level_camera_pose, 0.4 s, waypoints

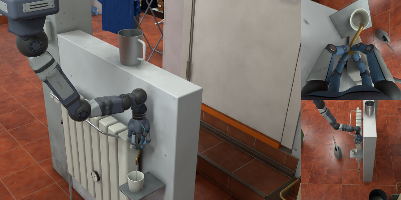R -40 1026 1491, 0 100 0, -88 1 47, 15, tips 0 -15 146, 15 0 146, 0 16 146, -16 0 146. Base. Camera 1886, 1 47 88, 100 -1 0
R490757623500600500412501547015t500500500i500500500m500500500r500500500 B500500500

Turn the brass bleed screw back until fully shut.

R490757623500600500426500567000t500514493i481498489m501481489r519501489
